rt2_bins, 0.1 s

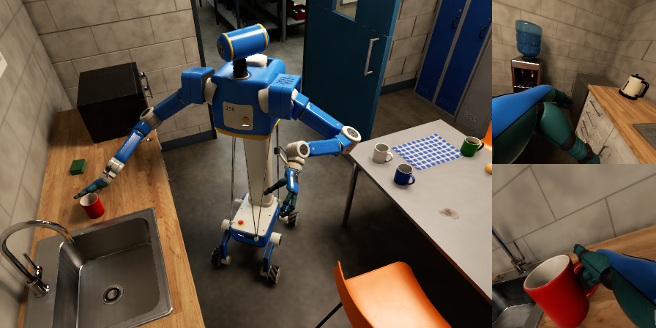R 684 -528 947, 78 46 -42, 51 -86 0, 0, tips 55 100 78, 23 49 61, 5 49 67. L 566 320 1134, 60 -54 -59, -67 -74 0, 96, tips 15 12 123, 21 -106 124, 4 -106 125. Base. Camera 1341 575 2034, -69 -31 -65, -36 93 -7

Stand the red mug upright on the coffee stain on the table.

0 129 128 131 131 123 130 255 131 127 129 128 128 127 128 128 128 128 128 128 128 128 128 0 128 128 128 128 128 128 128 128 128 128 128 128
